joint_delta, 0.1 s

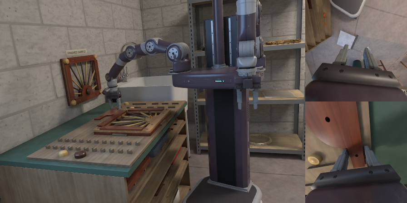R joints 91 73 13 45 0 49 76, 53 -729 24, 0 0 -100, 23 -97 0, 51. L joints 10 22 7 144 1 6 6, 289 228 159, 1 0 -100, -30 96 0, 47. Torso joints 695. Base. Camera 1281 475 435, -79 -57 -22, -56 82 -10

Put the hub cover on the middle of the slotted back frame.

R500499500501500500500460 L500500500500499500501500 B500500500
